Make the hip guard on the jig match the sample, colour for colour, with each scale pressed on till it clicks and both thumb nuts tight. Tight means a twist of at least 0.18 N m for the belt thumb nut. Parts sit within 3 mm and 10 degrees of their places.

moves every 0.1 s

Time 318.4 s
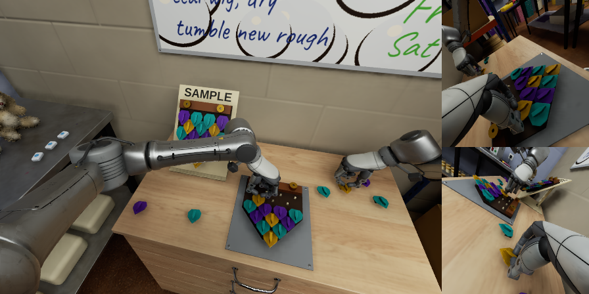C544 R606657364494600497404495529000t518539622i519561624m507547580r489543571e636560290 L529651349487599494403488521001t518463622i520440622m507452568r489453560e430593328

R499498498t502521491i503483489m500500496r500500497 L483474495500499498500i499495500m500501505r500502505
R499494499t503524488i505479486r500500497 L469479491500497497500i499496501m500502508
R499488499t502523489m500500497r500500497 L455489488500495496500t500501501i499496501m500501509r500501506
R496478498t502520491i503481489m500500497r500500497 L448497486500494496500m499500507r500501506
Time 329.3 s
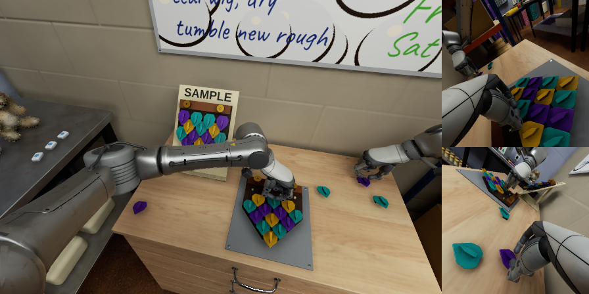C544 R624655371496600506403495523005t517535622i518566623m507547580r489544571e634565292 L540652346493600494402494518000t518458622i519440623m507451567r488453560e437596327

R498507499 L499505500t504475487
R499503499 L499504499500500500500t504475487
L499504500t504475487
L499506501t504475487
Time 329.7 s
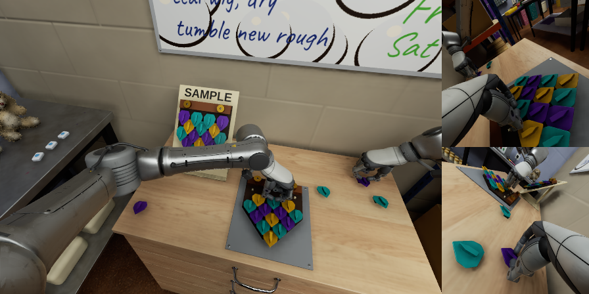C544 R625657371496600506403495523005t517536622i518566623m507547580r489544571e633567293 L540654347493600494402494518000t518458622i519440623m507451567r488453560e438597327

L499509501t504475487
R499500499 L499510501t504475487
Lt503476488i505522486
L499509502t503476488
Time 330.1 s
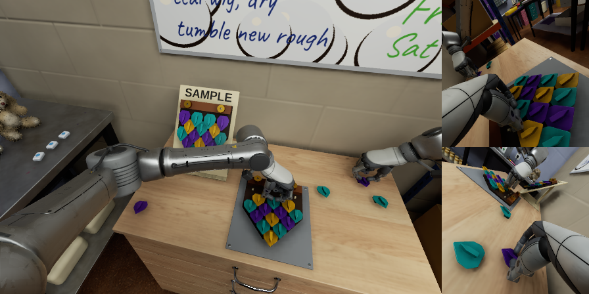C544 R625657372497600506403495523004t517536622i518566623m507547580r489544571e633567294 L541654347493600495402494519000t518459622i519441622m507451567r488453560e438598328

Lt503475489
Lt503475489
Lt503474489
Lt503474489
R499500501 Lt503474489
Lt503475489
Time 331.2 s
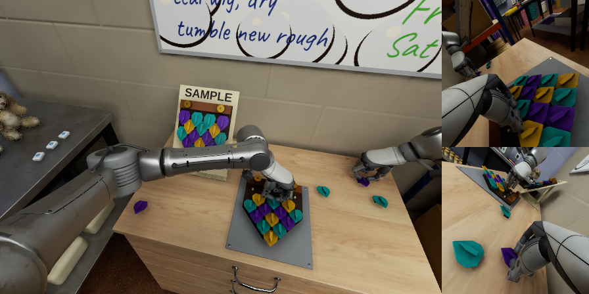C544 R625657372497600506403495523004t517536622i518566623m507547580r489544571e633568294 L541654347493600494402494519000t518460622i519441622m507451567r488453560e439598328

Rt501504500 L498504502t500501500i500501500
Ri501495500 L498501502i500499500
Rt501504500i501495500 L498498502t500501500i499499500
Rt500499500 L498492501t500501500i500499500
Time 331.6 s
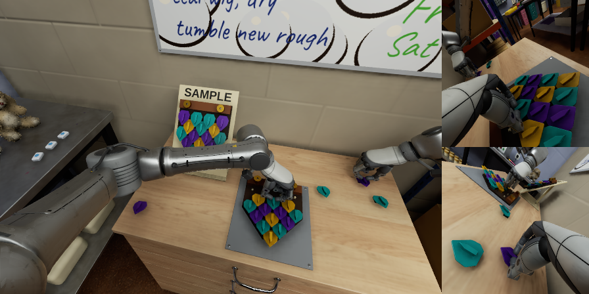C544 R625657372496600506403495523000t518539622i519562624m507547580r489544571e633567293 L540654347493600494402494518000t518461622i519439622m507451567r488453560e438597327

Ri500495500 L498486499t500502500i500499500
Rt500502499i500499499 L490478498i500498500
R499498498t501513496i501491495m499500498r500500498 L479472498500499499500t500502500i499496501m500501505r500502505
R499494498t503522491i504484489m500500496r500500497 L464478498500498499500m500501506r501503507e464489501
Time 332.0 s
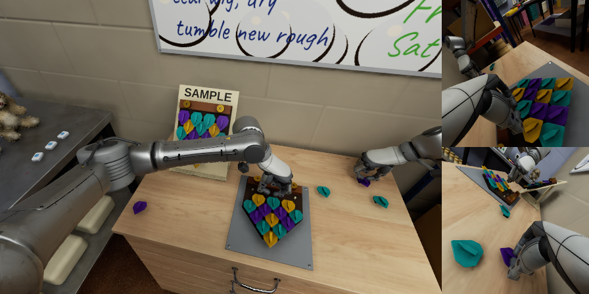C544 R624657371496600506403495523000t518539622i519559623m507547579r489544571e633567293 L536645347493600495402494518002t517463622i519437622m507452568r488453561e432594328

R498488498t503525489i505479486r500500497 L451490498500498499500t500502500i499497501m500500506r501503507
R496478498t502520491i504482489m500500497r500500497 L444497497499498498500t500501501m500500503r500501506
R493468497t501515494i503486492m500500497r500500497 L443500497499497498500m500500502
R481470493500501500500t501511496i502490495m500500497r500500497 L443500497499497499500m500500502r500500503
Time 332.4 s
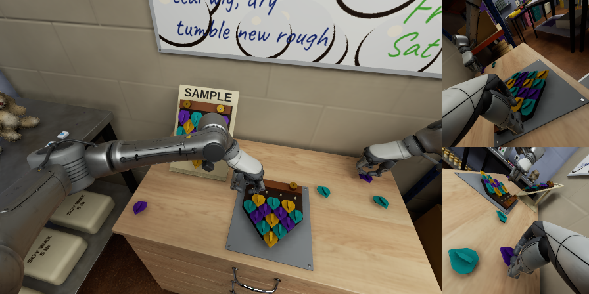C544 R623648371497600506403496523000t518541622i519559623m507547575r489544567e636559290 L514643346496600495401497514005t517464622i518434623m507452574r489456570e409593323

R465479488499501500500t501512495i502489494m500500497r500500497 L443500497499498499500m500500502
R455488485499501500500t501511496i502490495m500500497r500501497 L443500497499498499500m500500502
R451495485499501499500t501513494i503487493m500500497r500501497 L442501498499497499500m500500502
R451498484t501516493i503485491m500500497r500501497 L443500498499497499500m500500502
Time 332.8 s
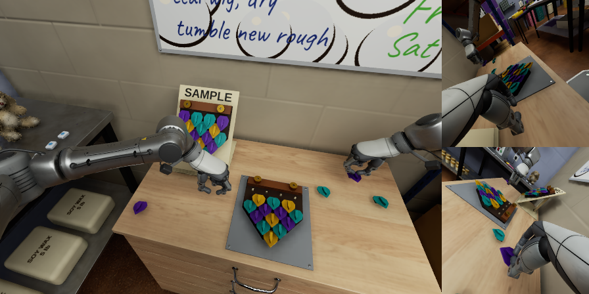C544 R606643365499600505403497525000t518541622i520559623m507547571r489544563e639549286 L489643345499600495400499510005t517464623i518434623m507453576r489456571e388590312

R451499484499501500500t502518492i503483490m500501497r500501498 L443500498500498499500m500500502
R451499484t502520491i501481488e494490508 L443500497500498498500m500500502
R451499484499501500500t502523489i503479486m500501499r500501499e493489509 L443501497499497498500m500500502
R451499484t503523488m500501499r500501499 L443500498499497499500m500500502
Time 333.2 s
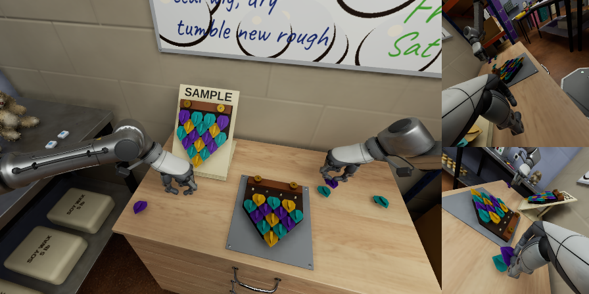C544 R585642358500600504404499526000t518541622i519559623m507548568r489546561e638543288 L465642343502600495400502506005t517464623i518434623m507453579r489456571e370583298

R451499484499501500500t503523488 L444500498499498499500e472478472
R455501485499501499500t503523488 L446501498500498499500
R459502486t502523489 L449502498500497499500
R469508489499500500500t502523489 L460508498
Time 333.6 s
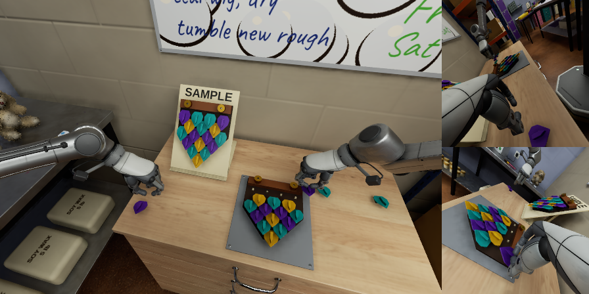C544 R565643352501600503404500528000t518541622i520559623m507549567r489546560e634540294 L441643342505600495400505502005t517464623i518434623m507453580r489456571e359573284

R481514493t502523489 L473514498499499500500
R492515497t502520491i504481489 L487515499
R499511498t501515494i502486493m500500499r499501499 L497512499
R501506498t501510496i502491495 L500507499
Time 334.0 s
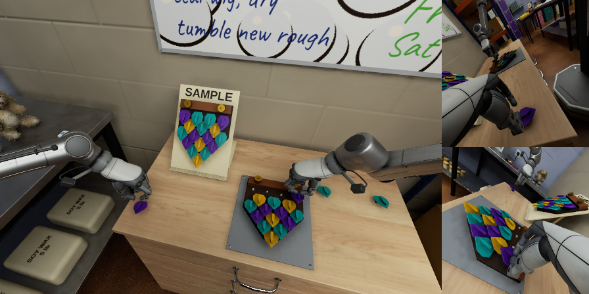C544 R560649350501600502404501527000t518541622i519559623m507549567r489547560e631544297 L434649342505600494400505501005t517464623i518434623m507453580r489456571e357574281

Rt501510496
R500499499t501510495m500500501
Rt501510496
Rt501510496i501490495r501500501
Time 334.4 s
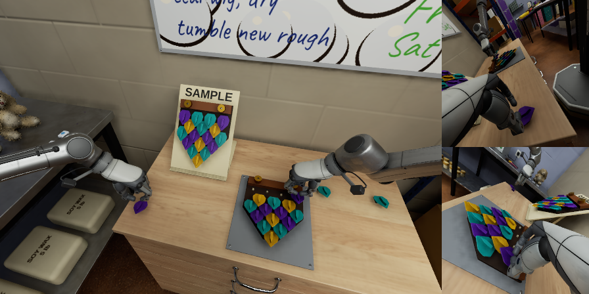C544 R560649350501600502404500527000t518541622i520559623m507549567r488547559e631545297 L434650342505600494400505501005t517464623i518434623m507453580r489456571e357575281

hold
hold
hold
hold
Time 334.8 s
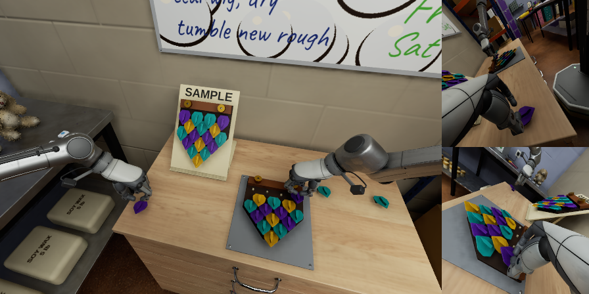C544 R560649350501600502404500527000t518541622i519559623m507549568r489547560e631545297 L434650342505600494400505501005t517464623i518434623m507453580r489456571e357575281

R501499498 L501499499
L502499499
Rt501510495
Rt501510495
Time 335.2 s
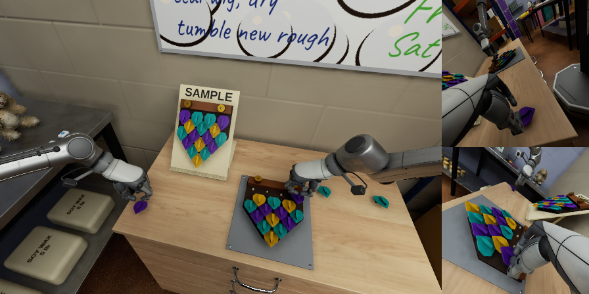C544 R560649349501600502404500527000t518541622i519559623m507549568r489547560e631545297 L434650342505600494400505501005t517464623i518434623m507453580r489456571e357575281

Rt501510495
Rt501511496
R500501499500499497500t501511496i502491495 L500504499500501500500
R499504500500497492500t501511496 L500510499501503500500
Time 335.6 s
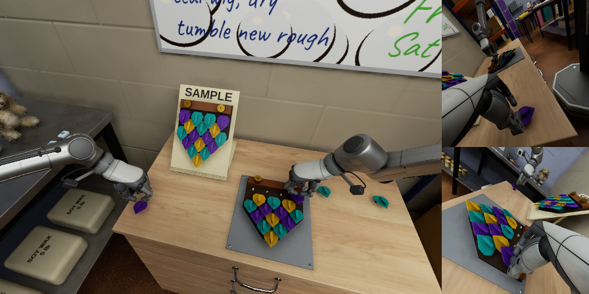C544 R560650349504600502404504526000t518541622i520559623m507549568r489547560e630544298 L434651342505600494400505502005t517464623i518434623m507453580r489456571e357576282

R499505501500498493500t501511496i502490495 L500513499501504500500
R499504500500499497500t501512495i502489494 L500513499500503500500
R500504498t501510496i501491495 L501510499
R501504498t501510496 L501505499
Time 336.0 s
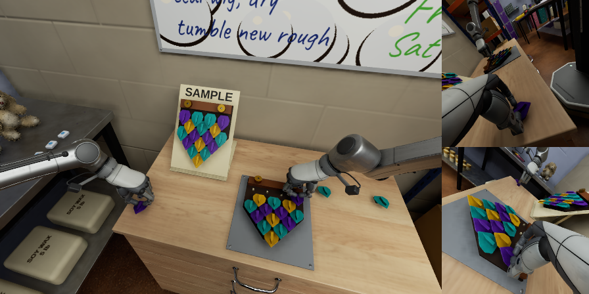C544 R560652350509600502403508524000t518541622i519559623m507549568r489547560e627542301 L434656342505600494400505506005t517464622i518434623m507453580r489456571e359579282

R501505499t501510496 L501502499
R500506500t501511496
R501507500t501512495i502489495 Lt500501500
R501508501t501515494i502487494
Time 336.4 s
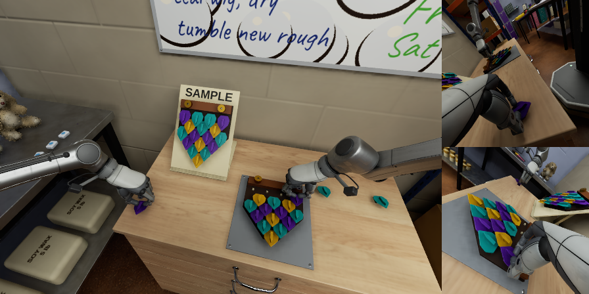C544 R560654351509600502403508524000t518540621i519559622m507549568r489547560e627543303 L434657342505600495400505506004t517464622i518434623m507453580r489456571e360580283

R502508501t502518493i503485493
Rt502520492i504483491
Rt502523490i504481489
Rt503524490i505479488
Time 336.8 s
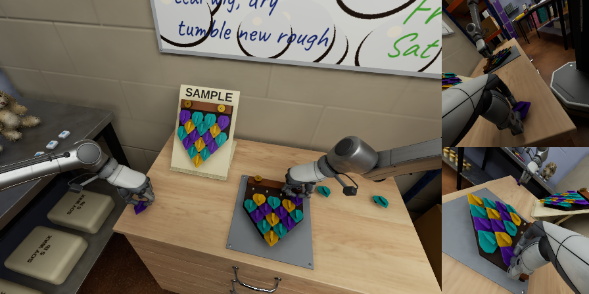C544 R560654351509600502403508524000t518540621i520559622m507549568r489547560e626544303 L434657343505600495400505506004t517464622i518434623m507453580r489456571e360580283

Rt502522491i504481490
R502505500t501510497i502491496 Lt500497501i500503501
R502503500t500501500i500500501 Lt501496501i501504501
R502500500t500499500i500501500 Li501505500
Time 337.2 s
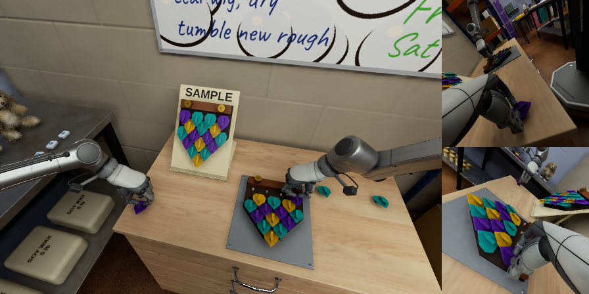C544 R560654351509600502403508524000t518539621i520558622m507549568r489547560e626544303 L434657343505600495400505506001t518462622i519436624m507453580r489456571e360580283

R502497499 L500500499t501495500i501506500
R502492500t500499500i500502500 Lt500501500i500505500
R502486500t500498500i500502500 Lt500501500i500502500
R509479498m500500501 Lt501492497i501506496m500500499r500500499
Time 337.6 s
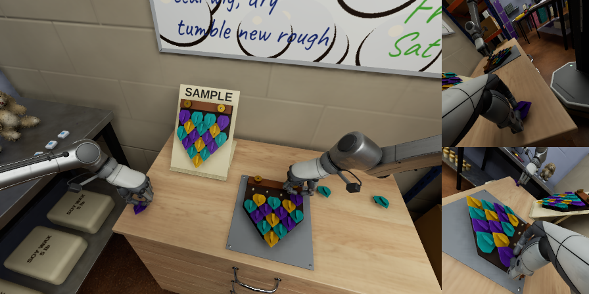C544 R561649350509600502403508524001t518537621i520561622m507549568r489547560e627541301 L434656342505600494400505506000t518462623i519440624m507453580r489456571e359580282

R520473498500499501500i499504501m500499506r500498505 L500498498t502482493i503514492m500500497r500500497
R536479498499498502500r500497507 L500493498t503474488i504521486m500500496
R549490498498498503500t500499501i499503501m500500506r500497507 L501487499t503476489i504521486r500500497
R556498499498497504500m499500506r500499505 L506476500t503476488i502522485m500500497r500500497
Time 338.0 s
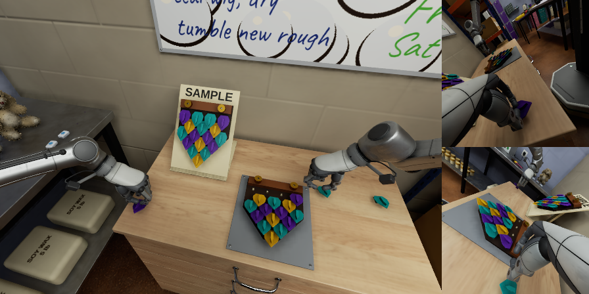C544 R578642350506600501402505522004t517536622i519565623m507548574r489544567e635537291 L434653342504600495400505506000t518459622i520441623m507453576r489456568e359578282

R558500499498497504500i500501501m500500502r500499504 L513465501t503476488m500500497r500500497e500485507
R557500498498497503500m500500502 L527470503500501500500t503476488i505522486m500500497r500500497e508493517
R556500498498498503500m500500502 L543484505t503476488m500500497r500499497e519508528
R556500499498498503500r500500501 L553494507499501501500t503476488m500500497r500499497e526516534
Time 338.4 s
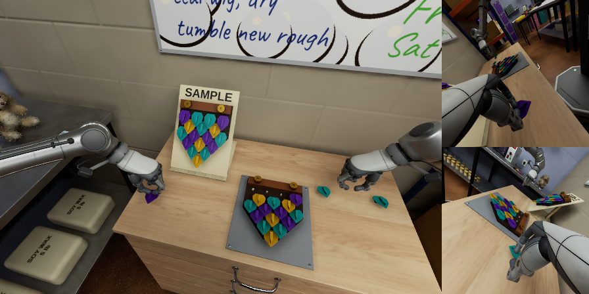C544 R603642350500600498402500517005t517536622i519566624m507548578r489543571e642542282 L449643345504600494400504507000t518458622i519441623m507453572r489456564e361576289

R556500499499497503500m500500502 L555498508499501501500t503476488m500500497r500499497
R554501499499497502500m500500502 L555499507500501501500t503476488m500500497
R551502498498498502500 L555499506500502501500t503476488m500499498r500499498
R539507499498498502500 L555499506t503476488m500499498
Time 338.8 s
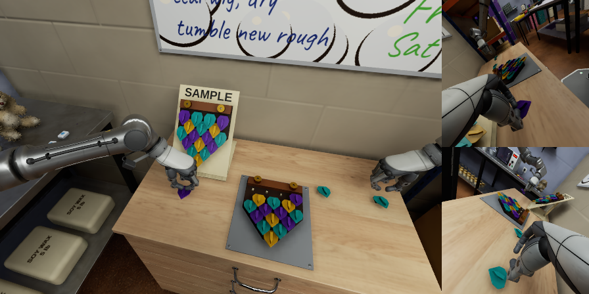C544 R626643350495600496401495514005t517536622i519566624m507547580r489543571e643548280 L473642348501600492400502509000t518458622i519441623m507452569r489455561e375584304

R525514499 L554499507501501500500t503476488m500499499r500498499
R513515499 L554499507501501500500t503476488
R504512499 L554499506500501500500t503476488
R499506499 L554499506500501500500t503476488
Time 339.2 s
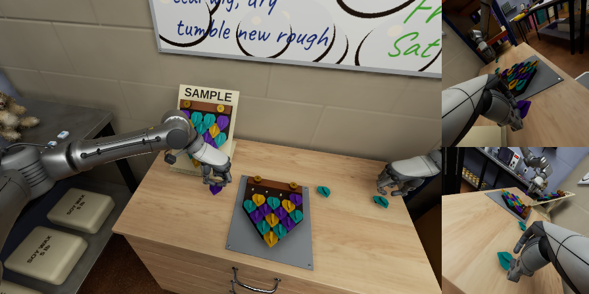C544 R631649350494600496401495513005t517536622i519566624m507547580r489543571e642555282 L497642352500600492401501511000t518459622i519441623m507452568r489453560e394589317

L554499507501501500500t503476488
R498499499 L552500507501501501500t503476488
L549501506t503476488e549500517
L539507504501501500500t503476488
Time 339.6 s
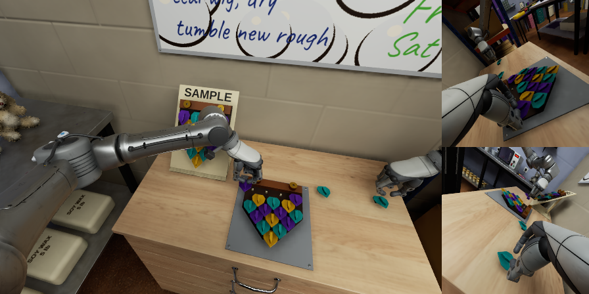C544 R631650350495600496401495513005t517536622i519566624m507547580r489543571e641556282 L520643356498600492401499513000t518459622i519441623m507452568r489453560e416591326

L525514503t503476488
L512516501t503476488
L502513500t503476488
L498507499t503476488
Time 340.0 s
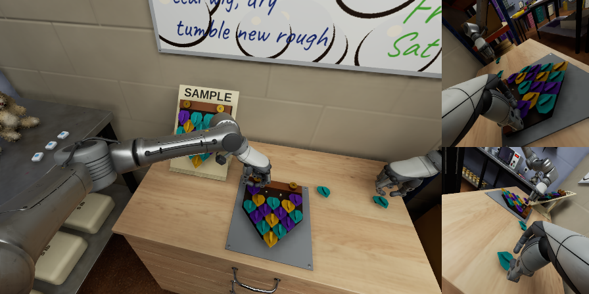C544 R631650350495600496401495513005t517536622i519566624m507547580r489543571e641555282 L525650356498600492401499513000t518459622i519441623m507452568r489453560e423594327

Lt503476488
Lt502476488
Lt502476488
R499499499 Lt502476488
Lt502476488
Lt502476488
Lt502476488
Lt502476488
Lt502476488
Lt502476488
Lt502476488
Lt502476488
R498498499 L498499499t502476488
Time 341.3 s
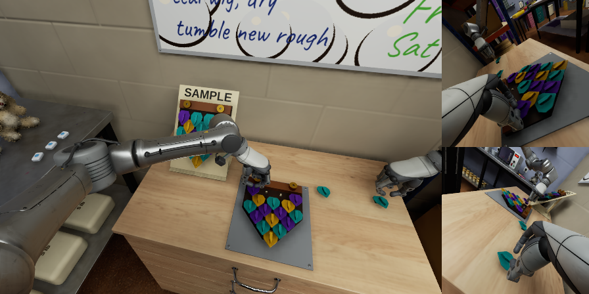C544 R631650350495600496401495513005t517536622i519566624m507547580r489543571e641556282 L525650356498600492401499513000t518459622i519441623m507452568r489453560e423594326

R497498499 Lt502476488
Lt502476488
Lt502476488
Lt502476488
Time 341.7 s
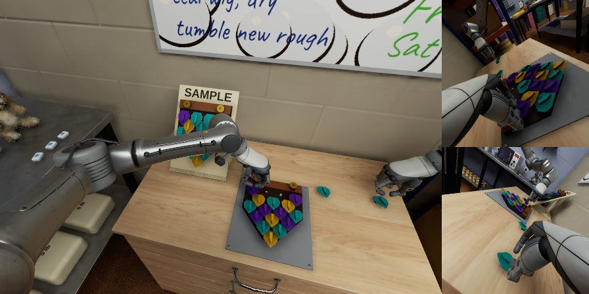C544 R630650350495600496401495513005t517536622i519566624m507547580r489543571e641555282 L525650356498600492401499513000t518459622i519441623m507452568r489453560e423594326

R499500499 L500500500499501501500t502476488
R497506499 L500502501496503503500t502476488
R496511500500501500500 L500504502494504504500t502476488
R497513500 L500505501496503503500t502476488
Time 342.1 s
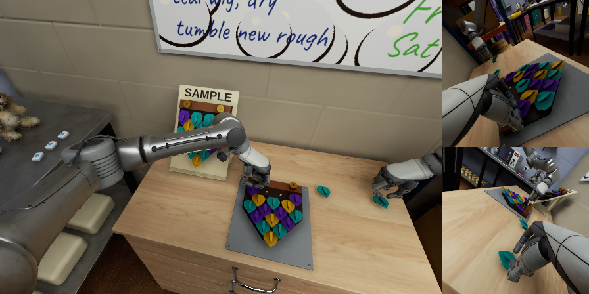C544 R630654350495600495401495514005t517536622i519566624m507547580r489543571e641558283 L525652357494599486402496518000t518459622i519441623m507452568r489453560e427593328

R497511499 L500505499t502476488
R497507498 L498504499t502476488
R498503499501501500500 L498504499t502476488
L499505500t502476488
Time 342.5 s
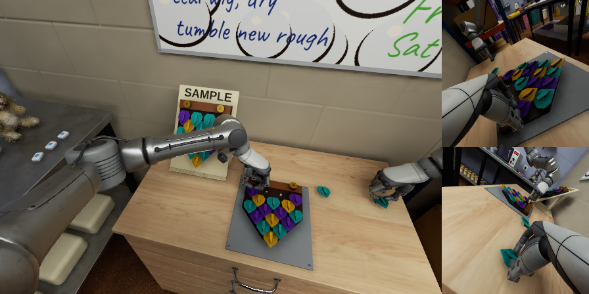C544 R629657350494600496401495514005t517536622i519566624m507547580r489543571e640560284 L525654357493599486402496518000t518459622i519441623m507452568r489453560e429594328

R499499499500500500500 L500506500t502476488
L500508500t502476488
L499509501t502475488
R500500500 Lt502475489
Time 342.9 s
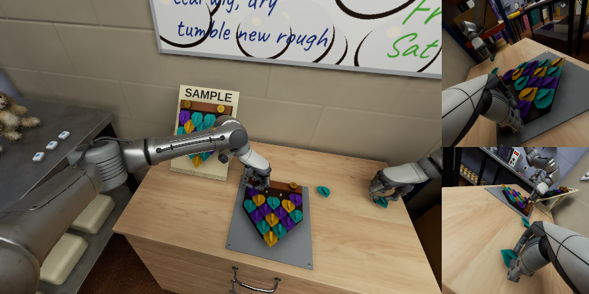C544 R629657351494600496401495514005t517536622i519566624m507547580r489543571e640561285 L525654358494599486402496518000t518459622i519441622m507452568r489453560e430594328

Lt503475489
Lt503475489
Rt500499500 Lt503475489
Lt503475489
Lt503475489
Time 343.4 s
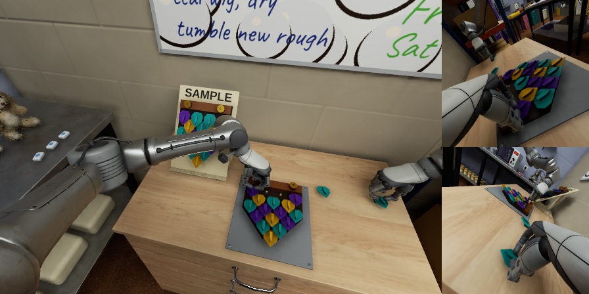C544 R629657351494600496401495514005t517536622i519566624m507547580r489543571e640561285 L525654358494599486402496518000t518460622i519441622m507452568r489453560e430594329

R499500501 Lt503475489
Lt503475489
Lt503475489
R500500500 Lt503475489
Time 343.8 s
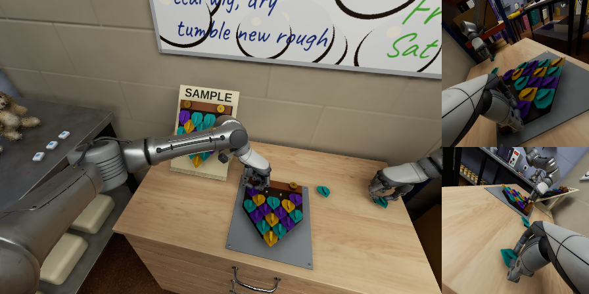C544 R629657351494600496401495514005t517535622i519566624m507547580r489543571e640561285 L525654358494599486402496518000t518460622i519441622m507452568r489453560e430594329

Lt503475489
L499508501t503475489
Ri500499500 Lt502477490i504519488
Rt501504500i500496500 L499506501t501489497i502509496
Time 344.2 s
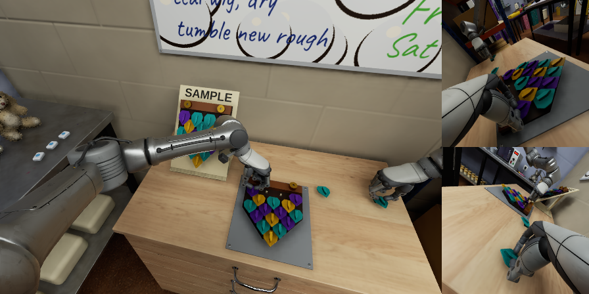C544 R630657351494600496401495514005t517535622i519566624m507547580r489543571e640561285 L525654358494599486402496518000t518460622i520441622m507452568r489453560e430594329

Ri500495500 L499503501t500500501i500500501
Rt501505500i501495500 L498501501t500501500i500499500
Rt500499500i501495500 L498498500t500501500i499499500
Rt500499500i501495500 L499493500t500501500i499499500
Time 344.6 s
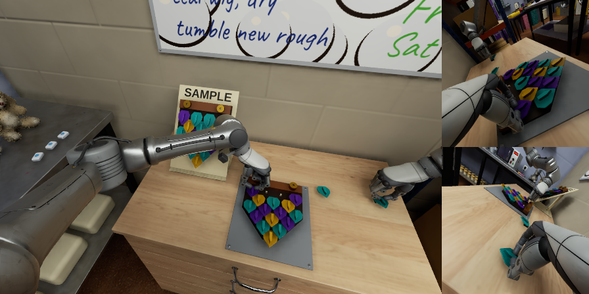C544 R629657351494600496401495514000t518538622i520560624m507547580r489543571e640561284 L525654358493599486402496518000t518461622i519439623m507452568r489453560e429594328

Ri500495500 L499488500t500502500i500498500
R499499498t501507498i501495497 L496481497t500503500i500497500
R499498498t502517494i502488492m500500497r500500497 L492473493501500499500i500496500m500501505r500502505
R499494498t503526489i504481486 L482472486502501498500i499497501m500502508r500503507
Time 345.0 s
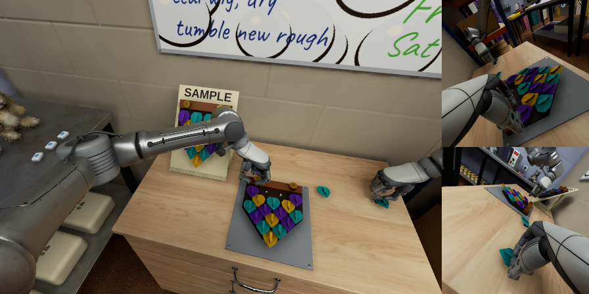C544 R629657350494600496401495514000t518539622i519558623m507548579r489543570e640561284 L523644356494599488402496518003t517464622i519436623m507452571r489454563e425591328

R498488499t503524489i504480487m500500496r500500497 L471476477503502498500i499498501m500502508r500503507e462491495
R496477499t502519492i503484490m500500497r500500497 L464481472504501497500i499498501m499500507r500501506e456493491
R492467499t501513495i502489494m500500497r500500497 L461485471505501497500m499500502
R479470500500501500500t501511496i501491495m500500497r500500497e501475498 L463489472504502498500m500500502r500500503
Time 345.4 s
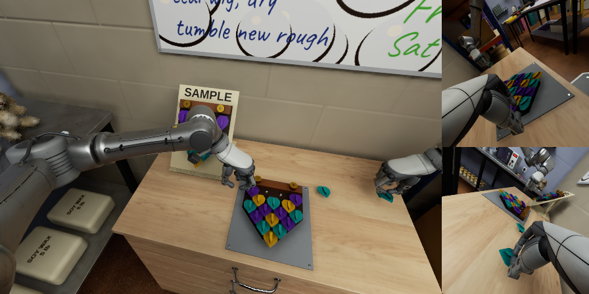C544 R627646351495600496401495514000t518540622i520558623m507548575r489543566e642554282 L508637344498600496402499520004t517464622i518434624m507454578r489456570e406588324

R462480501499502500500t501511496i501490495m500500497r500501497e499479500 L467491475503502498500m500499502
R452490501499503499500t501514494i502488493m500500497r500501497e498486502 L474497480503501498500
R449496501499503499500t501512495i502489494m500500497r500501497e496491506 L481505485
R448498501499502500500t501514494i502487493m500500497r500501497 L489507492500501500500m500500501
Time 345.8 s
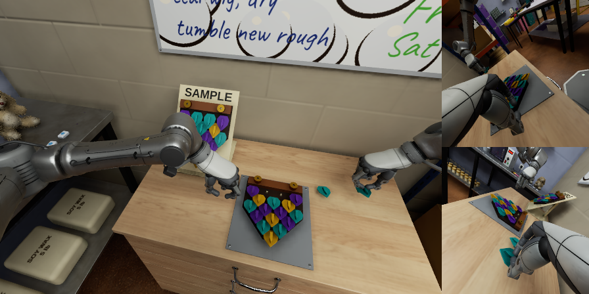C544 R606642351496600495402497518000t518540622i519558623m507548571r489545562e642545282 L499636337500600500402500521005t517464622i518433624m507453580r489456571e393587317

R448499501499502500500t501516493i503485491m500500497 L495508497500501500500
R448499501500503500500t502519492i504483490m500501497r500501499 L498506499
R448499501500503500500t502521490i504481488r500502499
R448498500500503500500t502524489i504479486
